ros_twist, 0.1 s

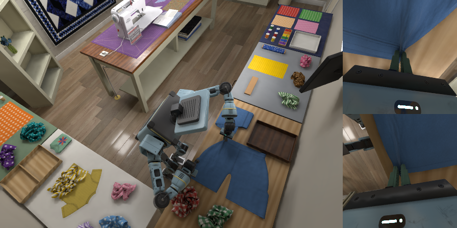R 336 -206 14, 1 1 -100, 100 -4 1, 8. L 470 222 16, 0 -1 -100, -100 5 0, 7. Base. Camera 541 -633 1576, -33 46 -82, 87 49 -8

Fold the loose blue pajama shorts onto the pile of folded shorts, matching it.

right_twist: {linear: {x: 0.002, y: -0.004, z: 0.010}, angular: {x: 0.00, y: 0.00, z: 0.00}}
right_gripper: {position: 0.007}
left_twist: {linear: {x: 0.001, y: 0.000, z: 0.009}, angular: {x: 0.00, y: 0.00, z: 0.00}}
left_gripper: {position: 0.006}
cmd_vel: {linear: {x: 0.000, y: 0.000}, angular: {z: 0.00}}
